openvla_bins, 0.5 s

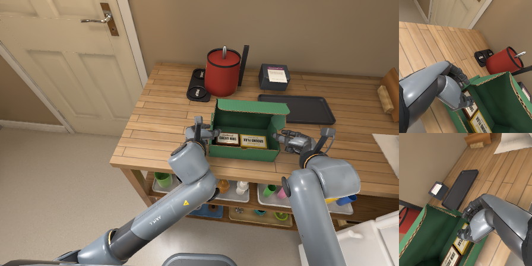R 257 9 590, -56 -34 76, 81 -5 58, 30, tips 17 23 124, 25 69 124, 6 71 125, -13 40 66. L 41 -8 615, 72 -20 66, 69 17 -70, 30, tips 17 -23 123, 26 -70 125, 6 -70 124, -13 -40 66. Base. Head 2 52. Camera 591, 0 -61 -79

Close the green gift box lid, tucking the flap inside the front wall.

150 136 117 162 152 65 81 128 128 128 128 129 128 128 128 128 128 128 128 97 119 105 135 111 166 83 128 129 128 128 128 128 128 127 128 128 128 128 128 128 128 128 128
